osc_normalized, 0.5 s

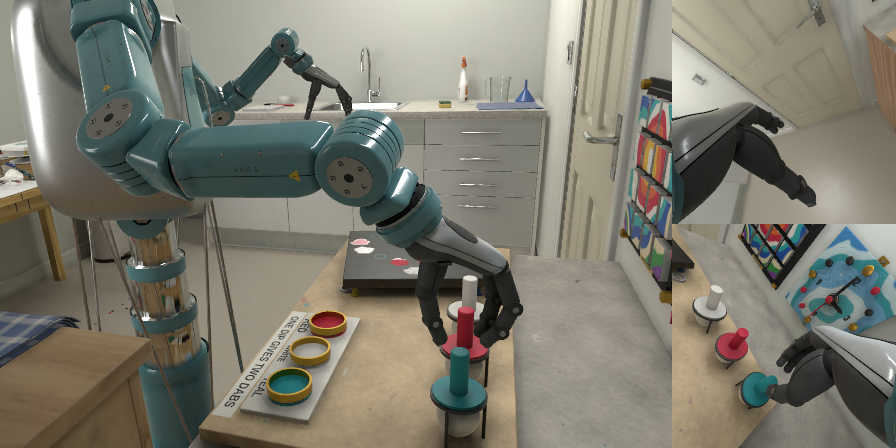R 427 -660 148, 0 0 -100, 100 -9 0, 31, tips 15 24 124, 21 69 125, 4 70 125. L 454 337 268, 0 0 -100, -100 0 0, 96, tips 15 12 123, 21 -106 124, 4 -106 125. Base. Camera 223 -1107 432, 16 94 -32, 98 -18 -4

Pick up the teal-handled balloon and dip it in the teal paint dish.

[-0.002, -0.003, -0.082, 0.000, 0.000, 0.000, 0.35, 0.000, 0.000, 0.000, 0.000, 0.000, 0.000, 0.000, 0.000, 0.000, 0.000, 0.000, 0.000, 0.000, 0.000, 0.000, -1.00, 0.000, 0.000, 0.000, 0.000, 0.000, 0.000, 0.000, 0.000, 0.000, 0.000, 0.000, 0.000]
